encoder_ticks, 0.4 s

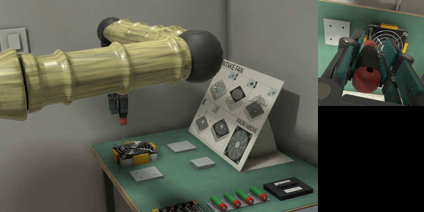R joints 90 15 91 99 -90 -90 109, 663 156 205, 0 1 -100, 42 91 0, 31. Torso joints 683. Base. Camera -109 -1119 631, 57 78 -28, 80 -60 -6
3070,2217,3080,3180,1025,1019,3294,31,683,0,0,2048

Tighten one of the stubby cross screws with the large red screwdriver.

3071,2223,3081,3186,1023,1021,2762,0,683,0,0,2048
